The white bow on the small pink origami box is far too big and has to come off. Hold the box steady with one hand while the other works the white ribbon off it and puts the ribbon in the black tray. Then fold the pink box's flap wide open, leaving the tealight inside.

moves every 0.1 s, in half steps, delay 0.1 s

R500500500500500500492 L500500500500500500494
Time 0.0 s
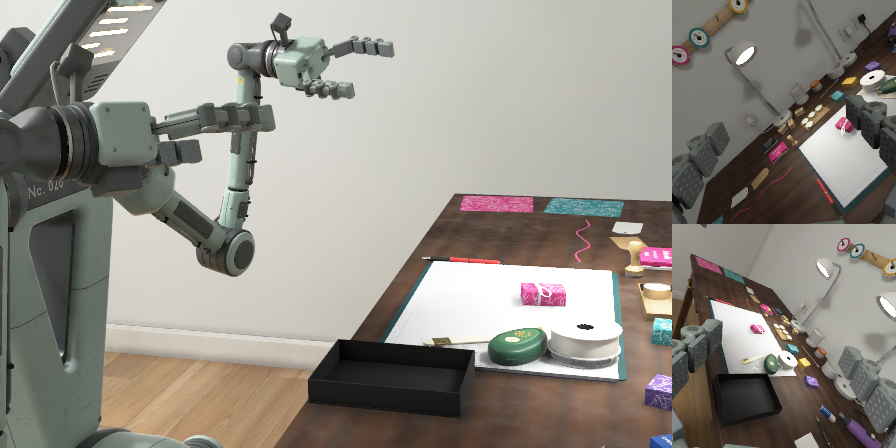C514 R471529474575507566564466431116e418609422 L513523610583507444447543427116e448603644

R515504512494500503500 L511510493
R538512530487498506481 L530526483500500500485
R559520544481496508500 L549540474500500502500
R570524553477496511473e549456492 L559550469500498504486
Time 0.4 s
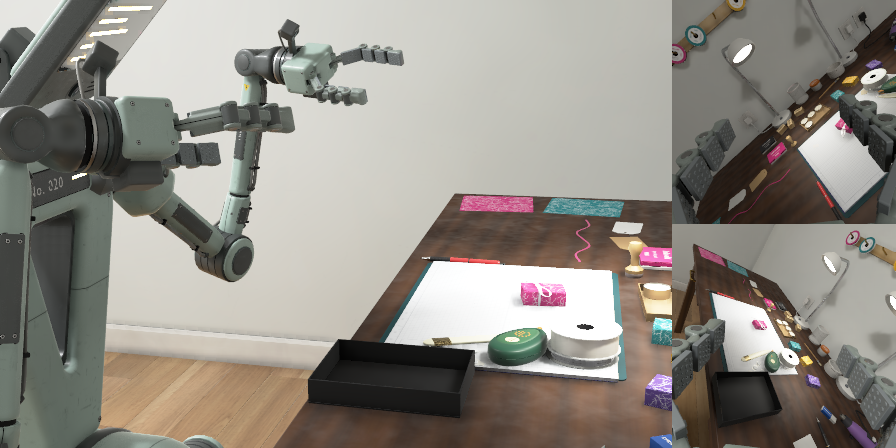C514 R477531479574514566566464434108e420606421 L517527607583507444447543427102e448605642

R575528558475496511500e560452499 L559554467501494510500
R577532560475496511485e561452507 L557552470502492520490
R577532558475496511500e564452515 L553546472503490526500
R575532558473496511483e565456523 L549542474503488528492
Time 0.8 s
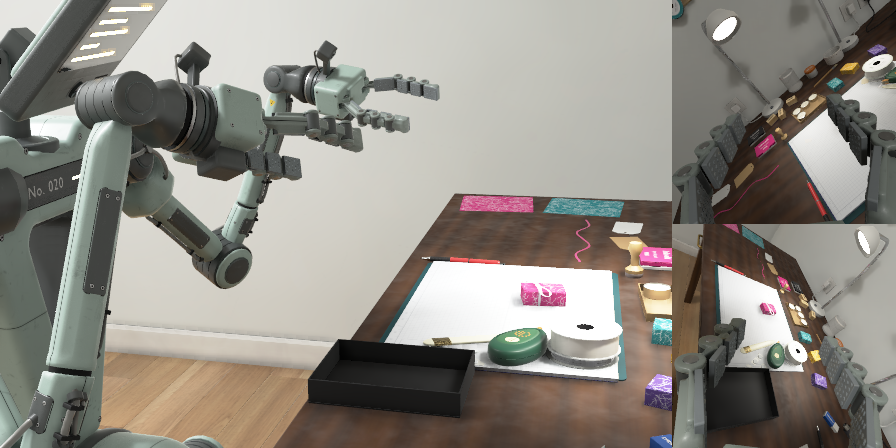C514 R494537491569532565572458444076e432596420 L530538600584517448446538425086e447607641

R575536556473498511500e564456531 L546542477503486528500
R577536558475498511484e561458538 L545540475503488530492
R575538558475496511500e557464540 L545540475501488530500
R575540556475496511484e555462546 L546540477501486528492
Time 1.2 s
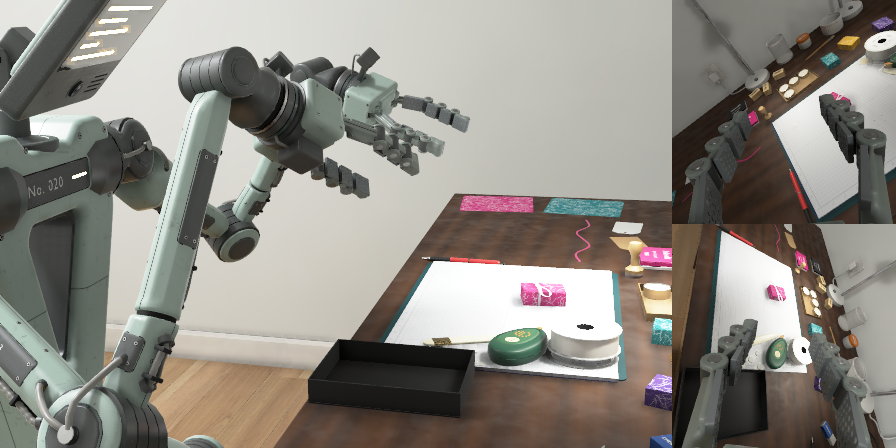C514 R511545504564551558577455455054e447586427 L541548594582537456446528421073e450597648

R573542556475496511500 L544540477503488528500
R573542556475496511484 L544538477503488528492e540436512
R572544554477498511500 L544540479503488528500e548450495
R572546554477498511493 L546540479503488528500e558468477
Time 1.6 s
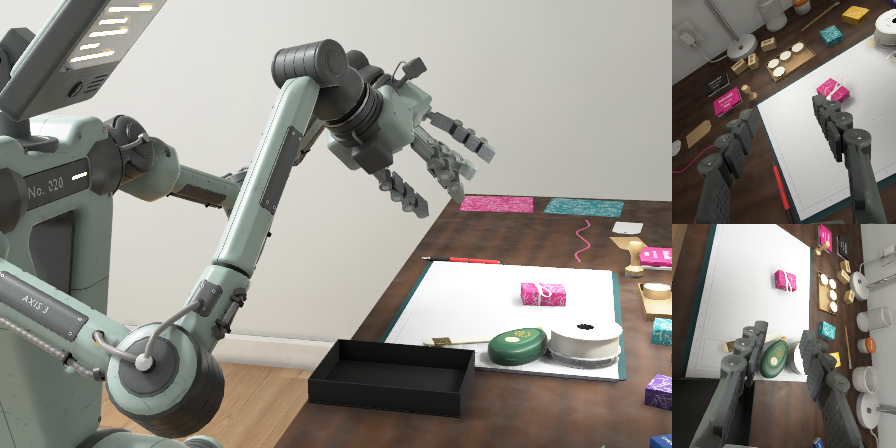C514 R527554516556567549583455466032e458577437 L551557589576555465449518416060e457583652

R572548554477496511500 L546540479501486528500
R570550555475496511500 L544540477501486528500
R570548555477496509500 L544538475503488528500
R570548555477496509500 L544538475503488528500
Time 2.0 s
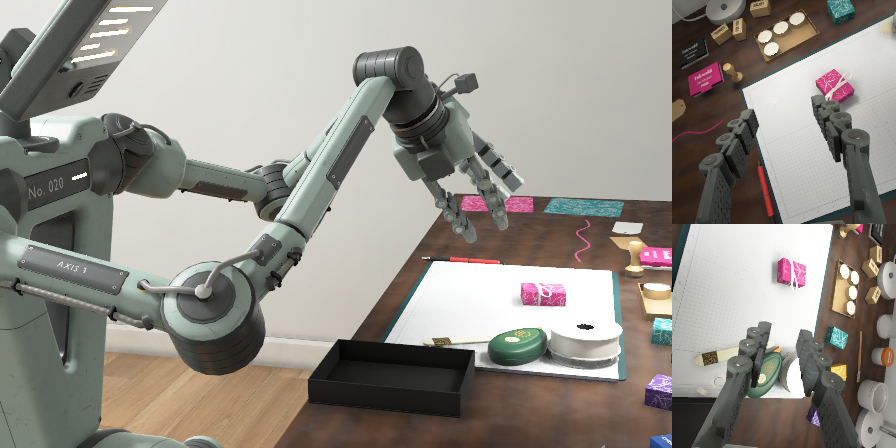C514 R543565528548579537587457477030e468568452 L561566583565572474454509412060e471578644

R570552555477496509500 L545540475503488528500
R568552555477496509500 L544540477503488528500
R559546546481498506500 L538534480503490524500
R546536537484498504500 L530526483502492518500
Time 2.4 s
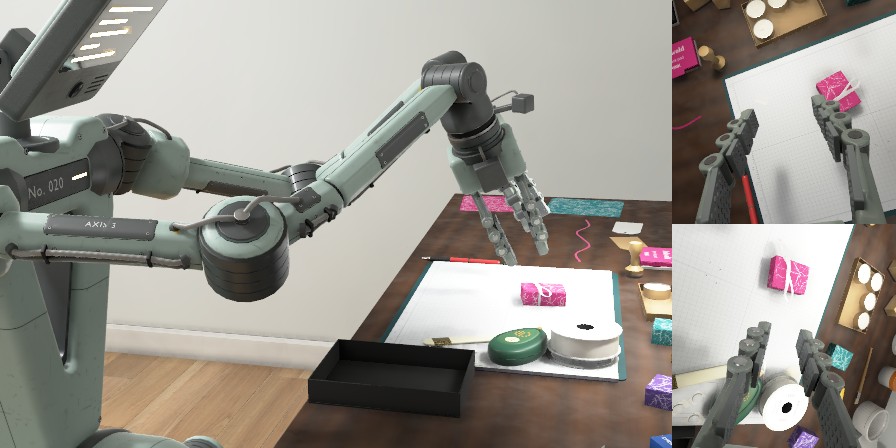C514 R559577539540588523591462487030e473557472 L570575578549585481461502408060e485576630

R529522523490498503500 L517514488501494510500
R511508511 L506506495
L500500500
L500500502500500500500
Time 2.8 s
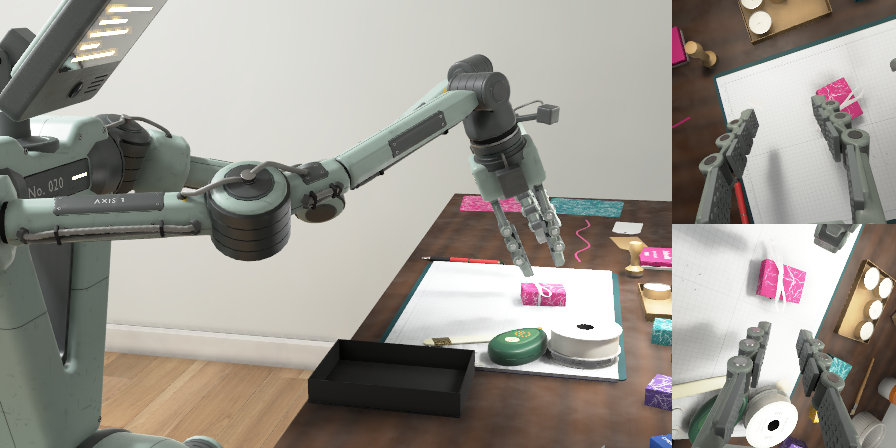C514 R564581543538591518592463490030e474551486 L574578576544588483464500407060e489574624

L500500502
R500500500500500498496
R502512504500500500500 L502500498498498502500
R503530512500500502493 L503504494497496506500
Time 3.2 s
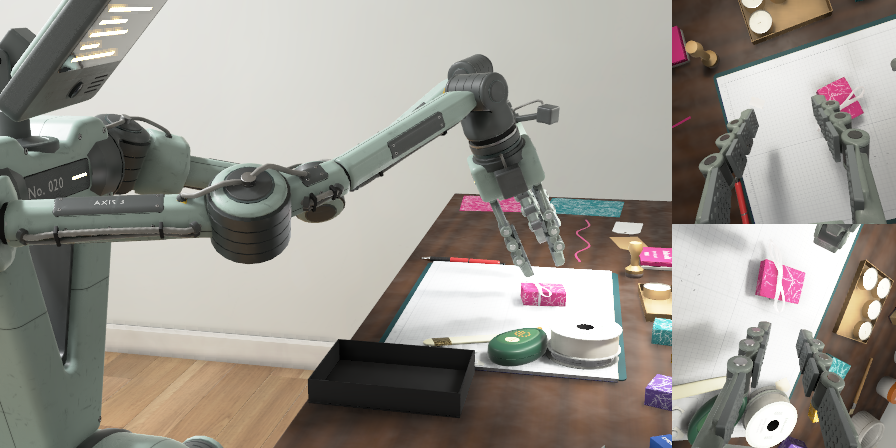C514 R564581543539590518592462490030e474551485 L574578576543588483464500407060e489574624

R506540517500498502500 L503508492495494511500
R506540517500498502500 L505510491495492513500
R508534513 L505510489494492515500
R509526509 L507512487494490517500
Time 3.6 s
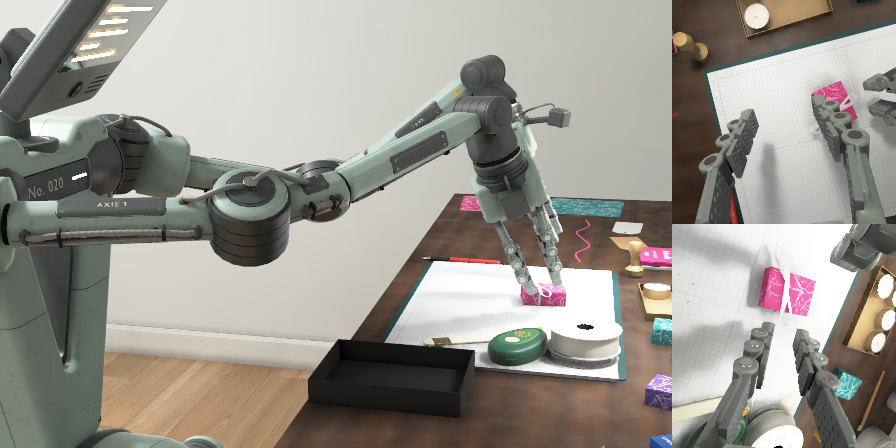C514 R565589547537591519593464491023e473553489 L575580574537591482469494405060e491573620

R509522505 L507512487494490519500
R508520503500500500477 L506514485494490519500e514478480
R506518503 L506512485492488517500e512478485
R504510504 L507510489492488517500
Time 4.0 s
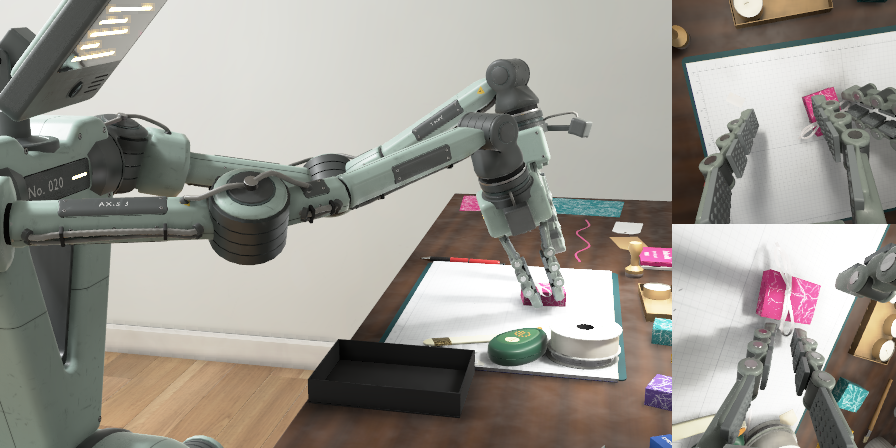C514 R567594548537591519593464491012e473554493 L576582571525595480478485404060e495570615

R502504502 L507512489494490517500
R502502502 L505510489494492515500
L503508490495494513500
L503506492497494508500
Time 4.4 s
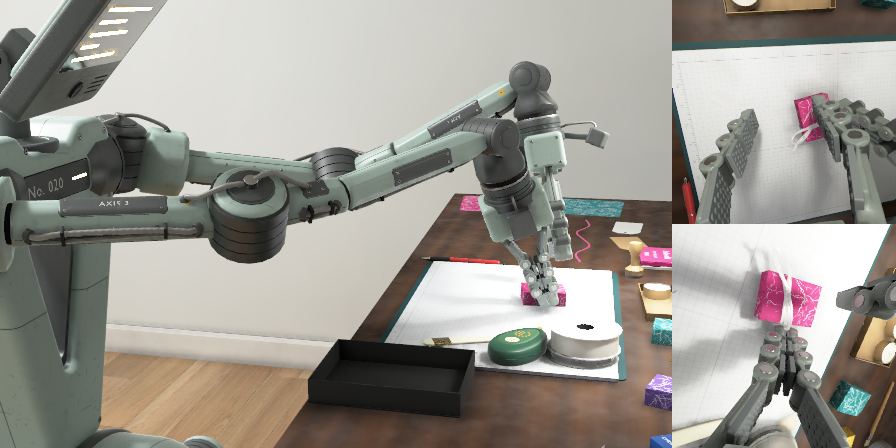C514 R568595548537591519593464491000e472554495 L577585569514596476487478403060e498566609

L502504496498496504500
L502502498498498502500
R498498500500500496500
R492494499501500492500
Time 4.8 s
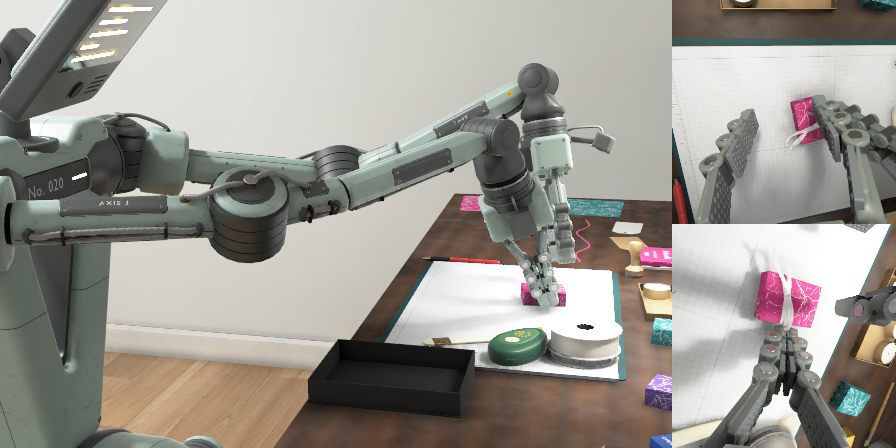C514 R568595548537591519593464491000e472554495 L578586568511596475491476403060e499565607

R486494500501500488500
R482496500499500488500
R480500504499500488500e498534464
R482500504499500490500e495530470
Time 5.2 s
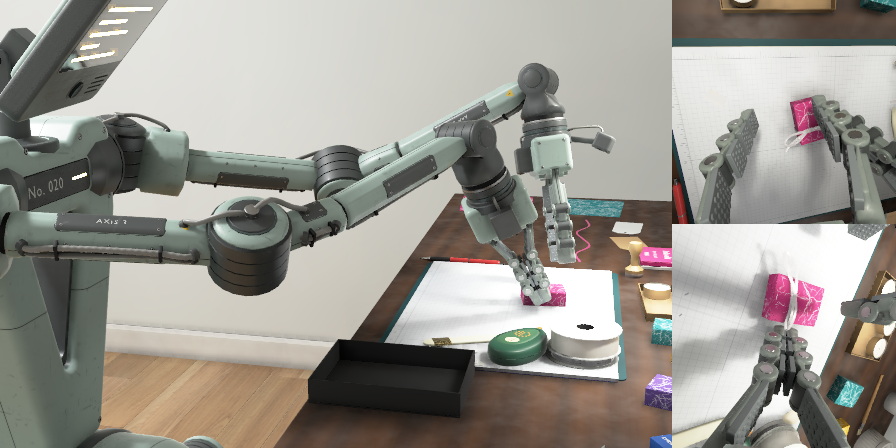C514 R564594548545587518589455491000e473560485 L578586568511596475491476403060e499565607

R486500502499500494500e498518482
hold
hold
hold
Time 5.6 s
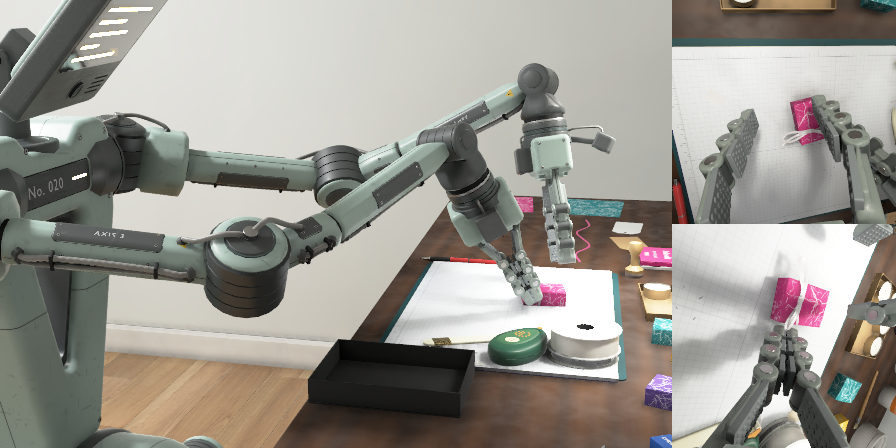C514 R562594549549585518587452491000e473564481 L578586568511596475491476403060e499565607

hold
L499502490506500501500
L498504480515500504500
L497508470521502506500
L494510464525502505497
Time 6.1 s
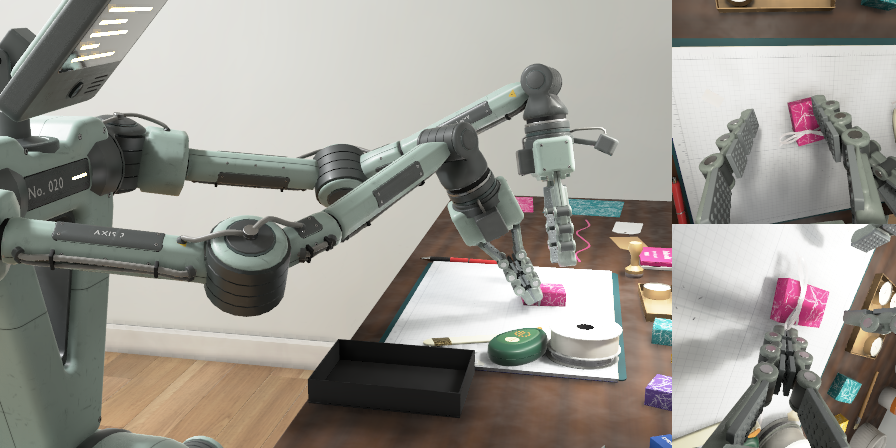C514 R562594549549585518587452491000e473564481 L577586566510597480491481402060e500564604

L494512466525502505500
L495516472521500504500
L496522482512500503500e501494488
L495528492e499498508
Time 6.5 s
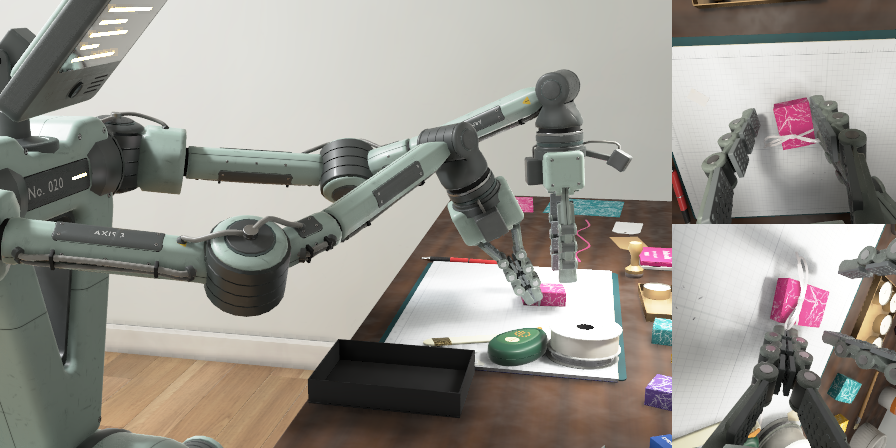C514 R562594549549585518587452491000e473564481 L576589559506600497490498400057e502561595

L494528499e496510517
L494526499500500500500
L498516500
hold
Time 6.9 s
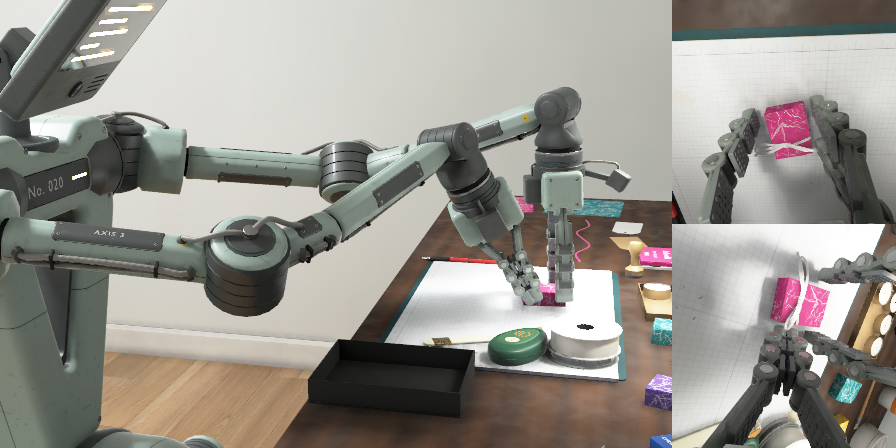C514 R562594549549585518587452491000e473564481 L575595557505600500490500400057e502562596

hold
L500500500500500500482
hold
hold
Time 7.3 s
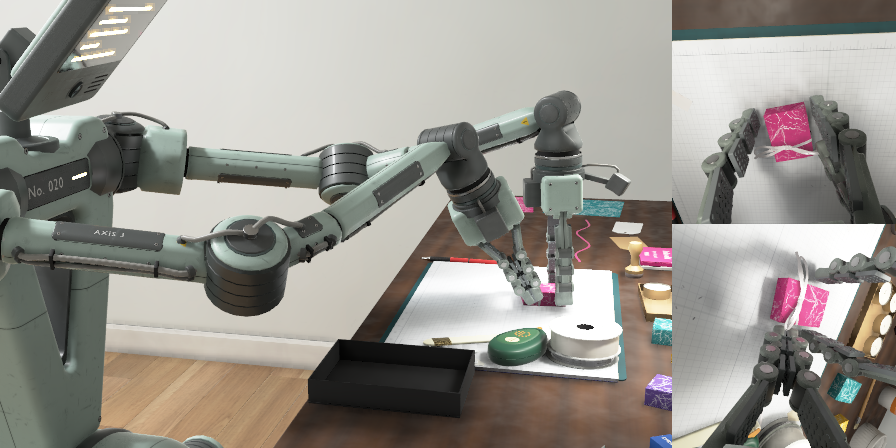C514 R562594549549585518587452491000e473564481 L575595557505600500490500400057e502562597

hold
hold
hold
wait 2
R492498501 L500496500
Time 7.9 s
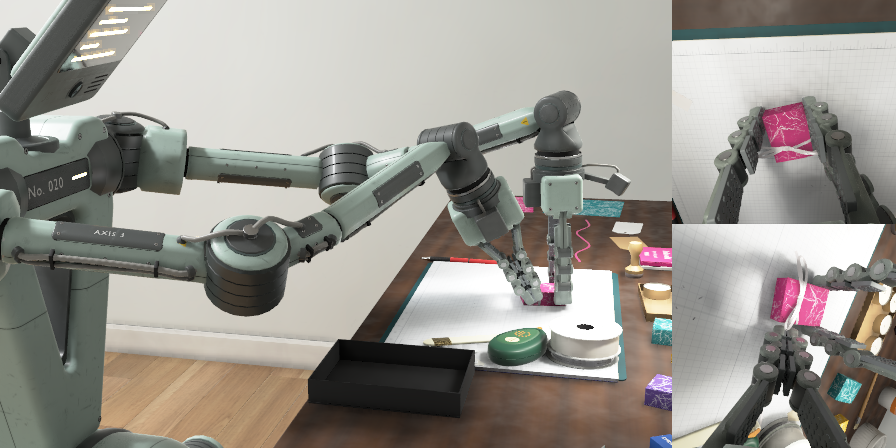C514 R562594549549585518587452491000e473564481 L575595557505600500490500400042e502562597

R486498502 L500492500
R484498500 L500490500
R484498498 L500494500
R483498494
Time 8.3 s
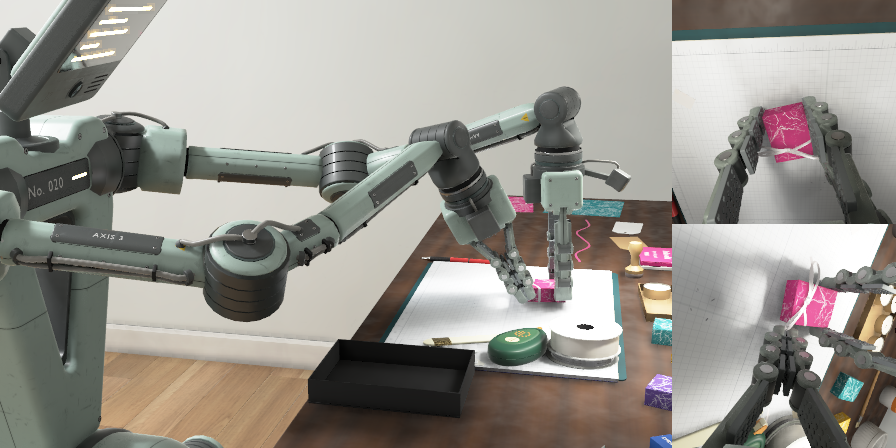C514 R559593549549585518587452491000e473565479 L575594558505600500490500400042e502562597

R485500492
R487502489500500500500
R489500487 L500498500
R491500487
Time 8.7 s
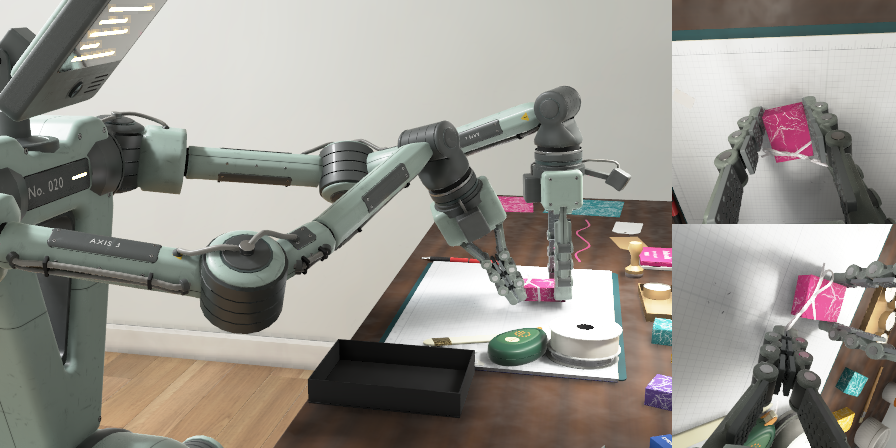C514 R556593547549585518587451491000e472567476 L575594557505600500490500400042e502562596

R491500487 L500500500
R490500485
R491500487
R491502491502502502500
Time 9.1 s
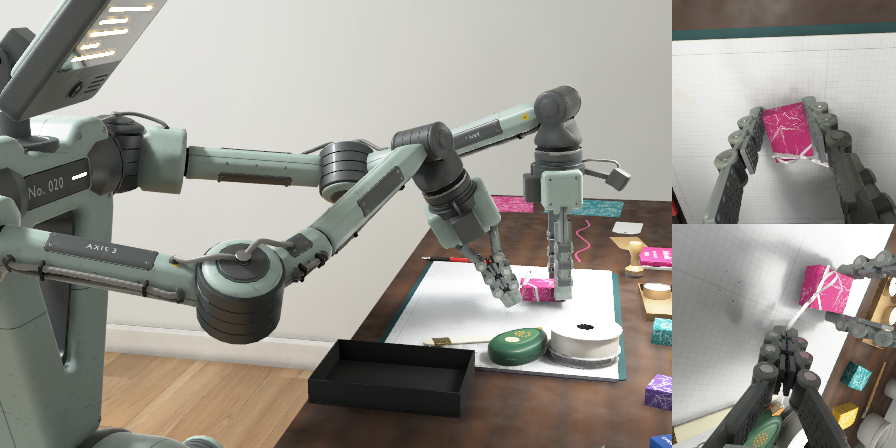C514 R554593544549585518587451491000e472568472 L575594557505600500490500400042e502561596

R492502501506506501500
R493502511514512502500
R492502521520516502500
R493502525523520504500
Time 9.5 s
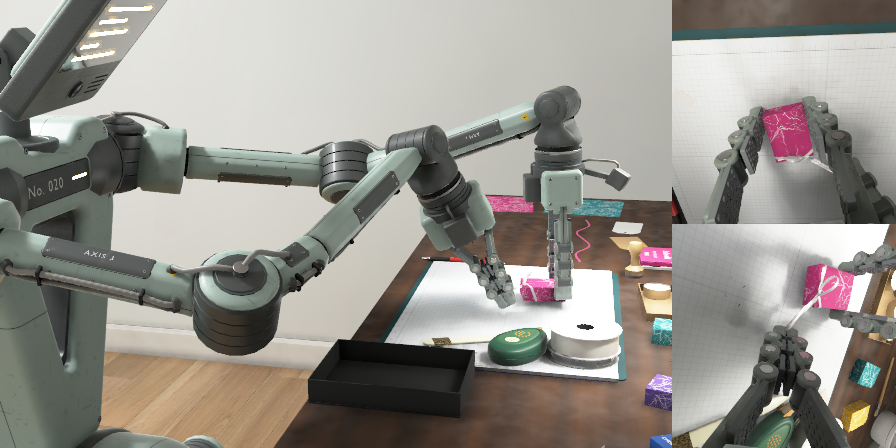C514 R552594545550584521587454482000e471570470 L575594557505600500490500400042e502561596

R493502529527522503500
R493502531528522503500e491534511
R493504529527522503500e489536513
R497502528527522503500
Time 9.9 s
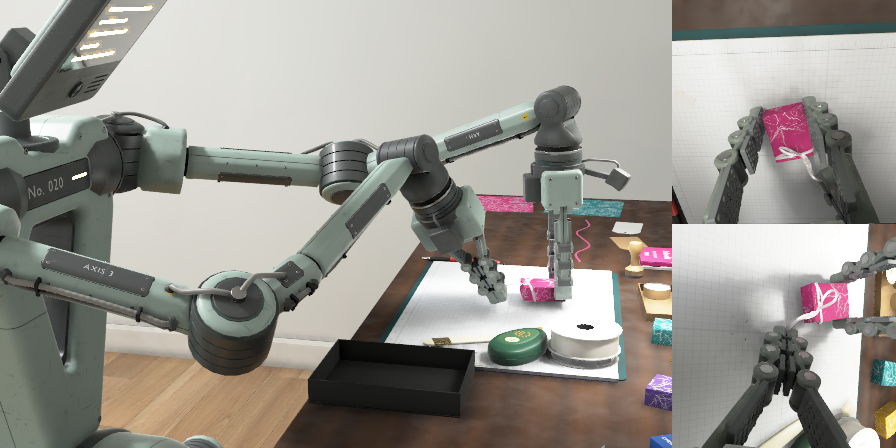C514 R551594551552580530583462459000e470576471 L575594557505600500490500400042e502561596

R499502528527524503500
R499502530528524503500
R500502532528522503500e493518507
R504502532527522503500e498504502
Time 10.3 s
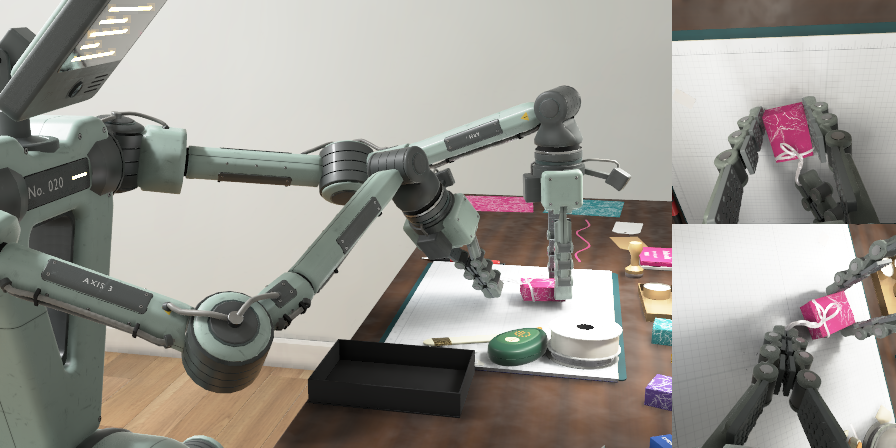C514 R550595558556575536574475438000e467583475 L575594557505600500490500400042e502561596

R505502530527522503500e500500502
R507502529525520503500e502496502
R507502529522520502500e502494504
R507502527520516502500e504490504
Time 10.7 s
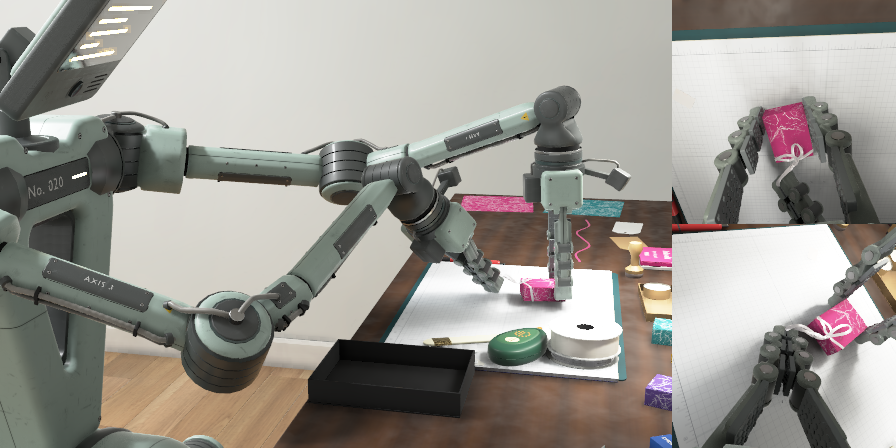C514 R552595565561569540563490423000e467583475 L575594557505600500490500400042e502561597

R507500523516512502500e506486503
R504500522510510501500e507486505
R500500522506506501500e505488508
R498498520504502500500e505488508
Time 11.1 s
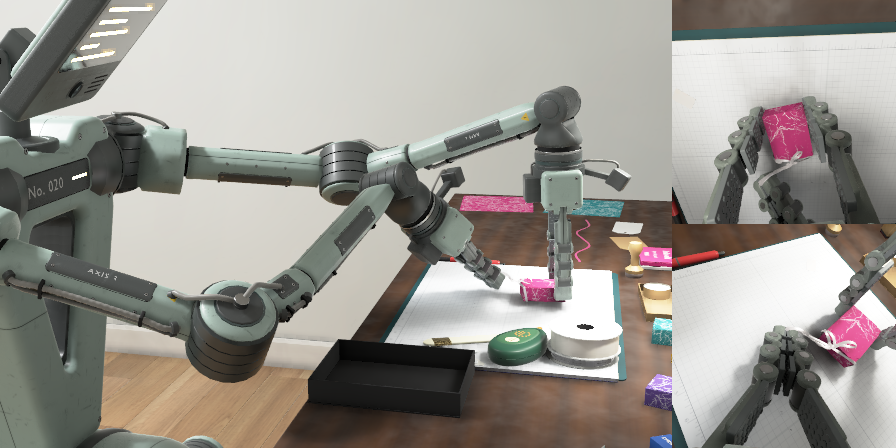C514 R553596570564565542555499417000e469580476 L575594558505600500490500400042e502562597

R496500517e505488506
R495500511e502492504
hold
R500500500
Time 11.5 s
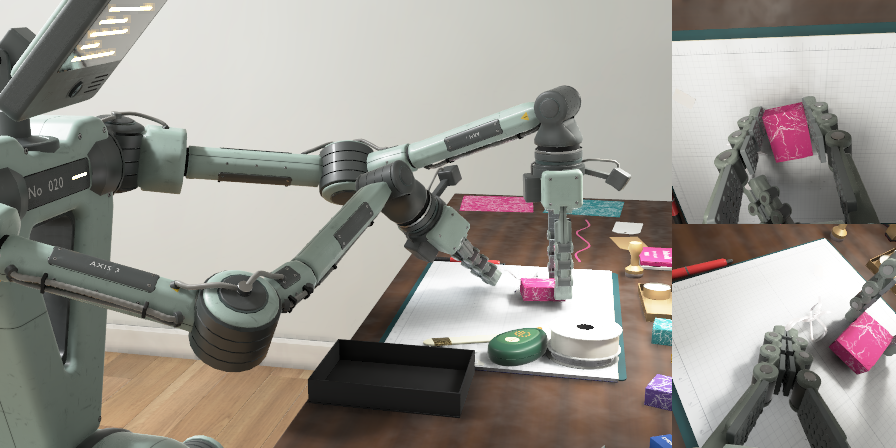C514 R552595573564564542555500416000e469578478 L575594557505600500490500400042e502561596

hold
hold
hold
hold
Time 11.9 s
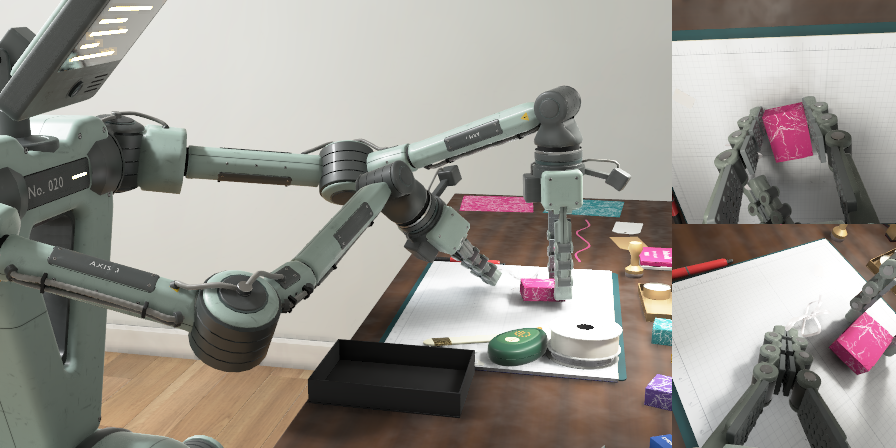C514 R552595573564564542555500416000e469578478 L575594557505600500490500400042e502561597

hold
R479494492
R458488483
R450482463498500502500
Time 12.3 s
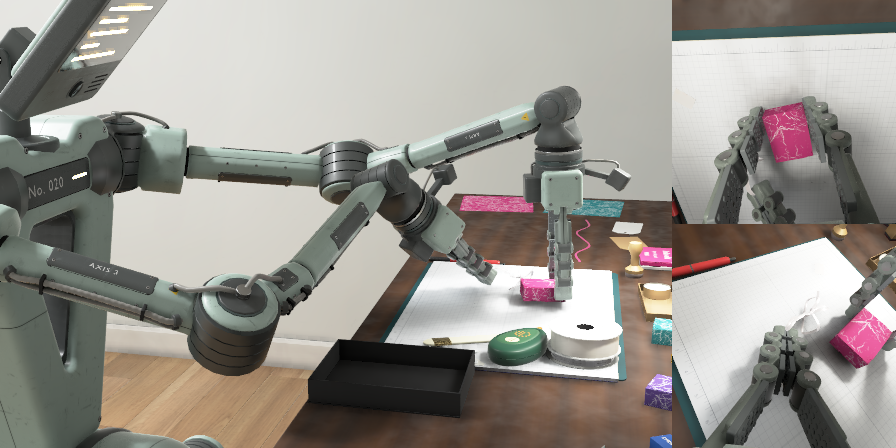C514 R549594572564564542555500417000e469578476 L575594558505600500490500400042e502561597

R452476447497502506500
R454468433495502509500 L500504500
R455460422493502511500 L500508500
R456454416493502511500 L500508500
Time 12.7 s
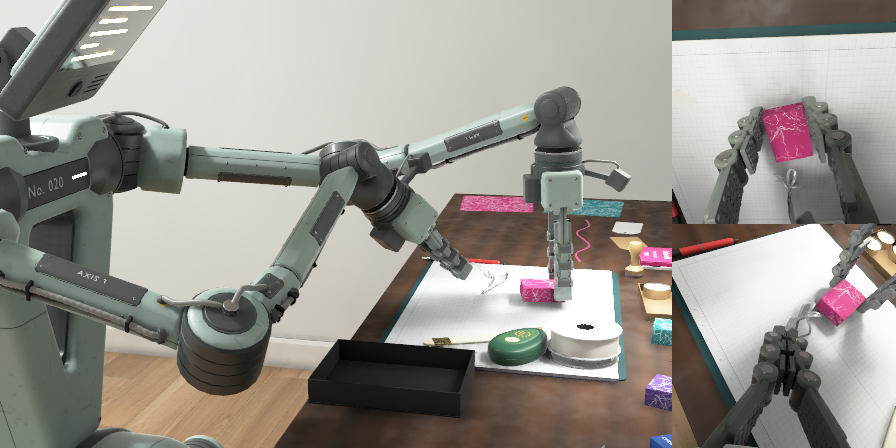C514 R538588560562568540554500416000e468579465 L575594558505600500490500400042e502562597

R456454416493502511500 L500506500
R454464413493502511500
R453474407495502511500
R453488405495502509500
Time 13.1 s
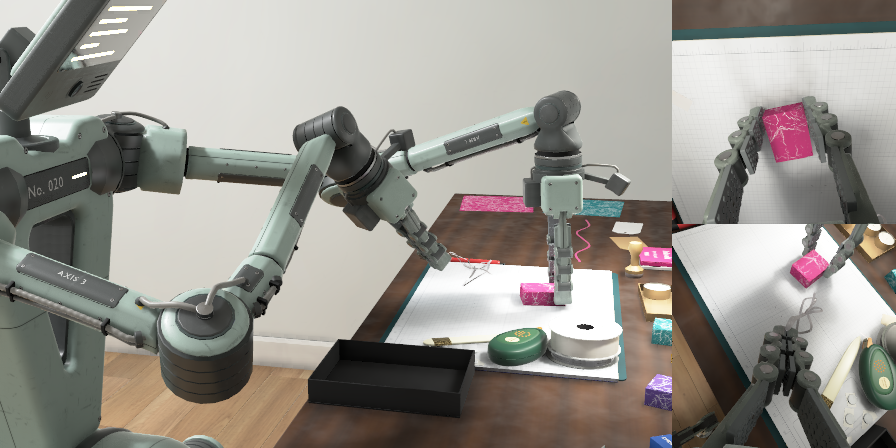C514 R528579541558573536553500415000e466574451 L575595557505600500490500400042e501562597

R451496405495500509500
R449500405495500509500
R451502403495502509500
R451502403493502509500
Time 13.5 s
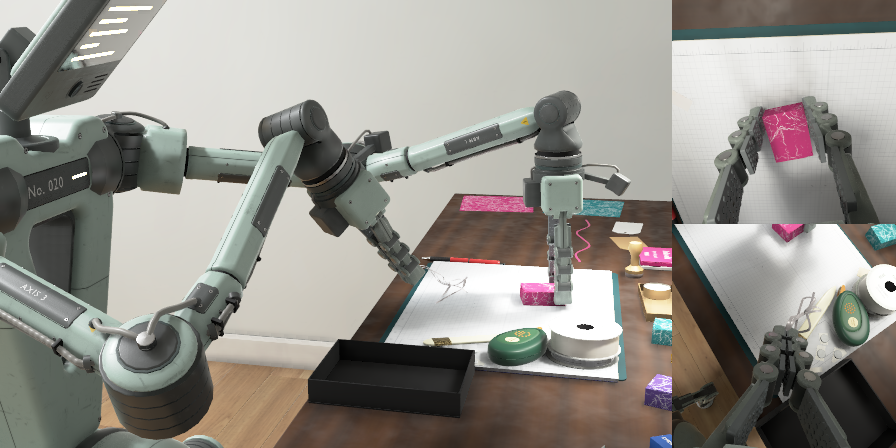C514 R517578520554577533552500415000e457574434 L575595557505600500490500400042e502562597

R451502405495502509500
R452508409495500507500
R456516414495500507500
R464528428
